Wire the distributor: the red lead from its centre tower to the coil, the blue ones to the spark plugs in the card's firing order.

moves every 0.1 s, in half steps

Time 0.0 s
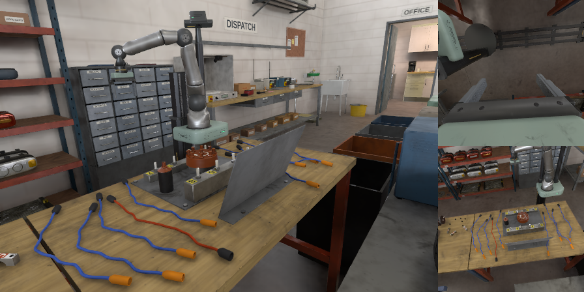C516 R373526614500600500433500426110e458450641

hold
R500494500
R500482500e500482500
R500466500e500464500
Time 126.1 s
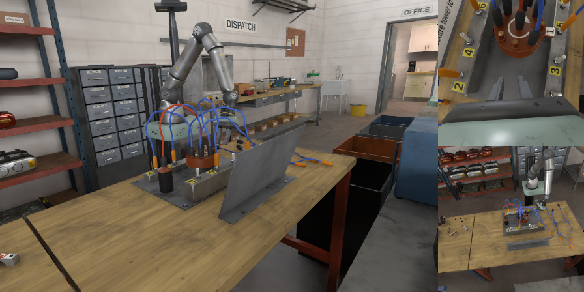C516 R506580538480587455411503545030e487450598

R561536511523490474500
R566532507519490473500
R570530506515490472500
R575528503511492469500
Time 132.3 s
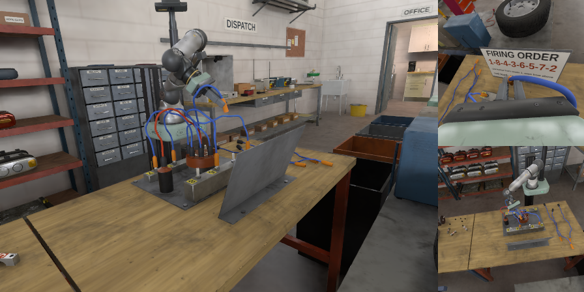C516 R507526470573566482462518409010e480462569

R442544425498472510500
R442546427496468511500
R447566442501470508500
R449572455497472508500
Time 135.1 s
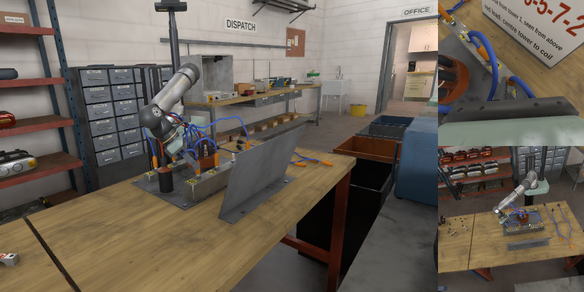C516 R482576461560580507513500401016e471499538

R501502496500500500500
hold
hold
R502502498
hold
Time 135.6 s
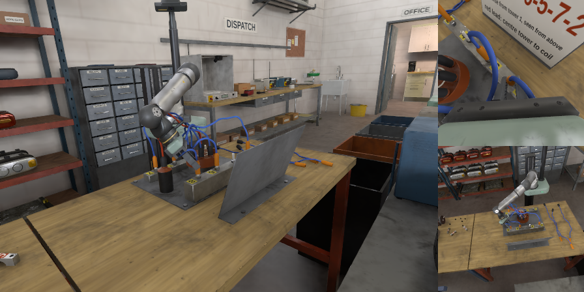C516 R482576461559580507512500401016e471499538

hold
R502502498
R504502499498498498500
hold
hold
R504502499498498498511
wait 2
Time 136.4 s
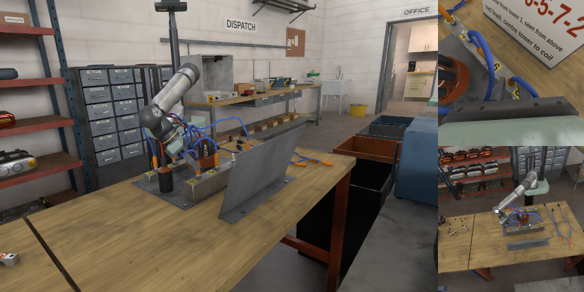C516 R483576461560580508514499401025e471499538

hold
R494490497
R476466496
R467440490498498502509
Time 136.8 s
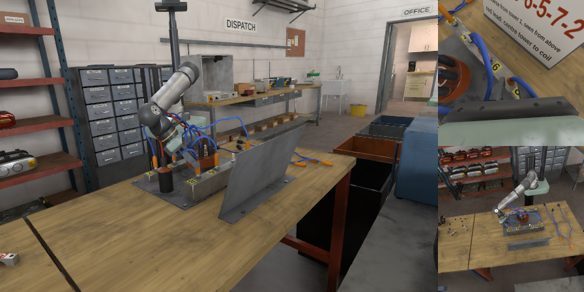C516 R481573461560580507514499401026e470497538

R477420480493490505500
R490398466488484510500
R493370458484482511500
R501352462481480513500
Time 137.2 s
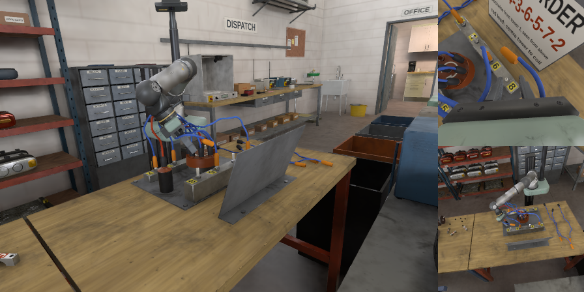C516 R479554456552585508525494403034e467492539

R520402479489480516500
R534410490493480519500
R533408510494482521500
R542416526498484522500
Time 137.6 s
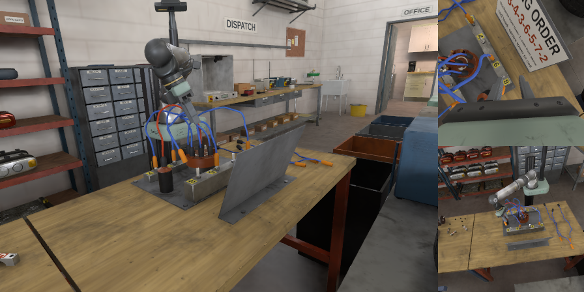C516 R485532454537592509540493409034e464490539

R547428545502490523500
R546438561506494521500
R548450575510498522500
R547464581510502522500
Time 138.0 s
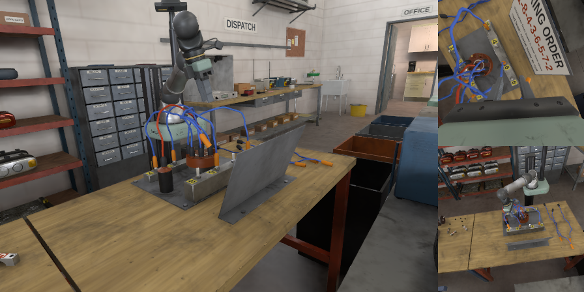C516 R495518467520597515545504411034e473483546

R547472589513504520500
R545480591515506521500
R543490591515508521500e553468566
R542498595515508519500
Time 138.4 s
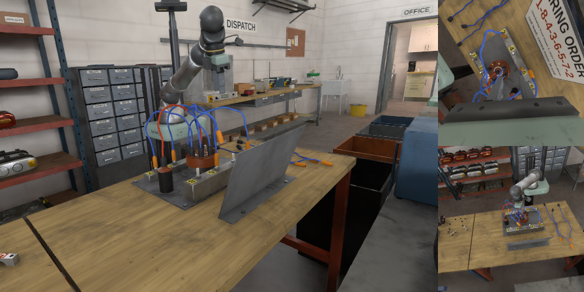C516 R506514487505597524539520410034e487475561

R542502597517508519500e540474564
R542510597519508521500e536480559
R538514596517508519500e539490557
R536520596517508519500e539498557
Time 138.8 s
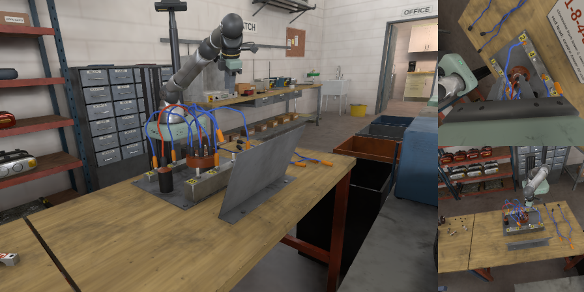C516 R515516509493593536529536411034e496471575

R534526595517508521500e535498555
R531532593517510521500e531496554
R524538594515512521500e531500554
R519544591512512522500e531504556
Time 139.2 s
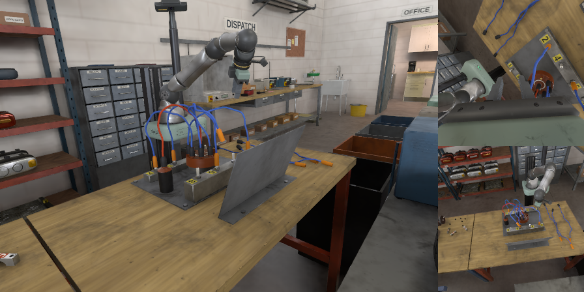C516 R521523530482586548515550415034e504470588

R515550590510512524500
R507554587508512526500
R500558583506512525500
R495562578501512527500
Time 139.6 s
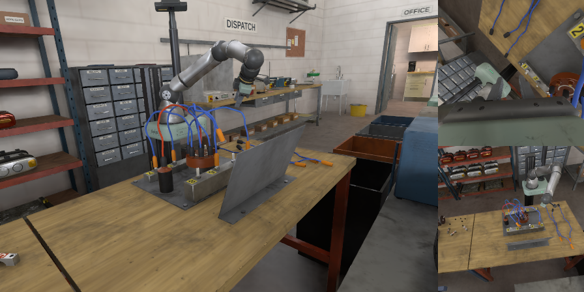C516 R523535550471578555496557418034e510473601

R491564576499514528500
R485566575497514528500
R481570572493512527500
R478572569491512527500
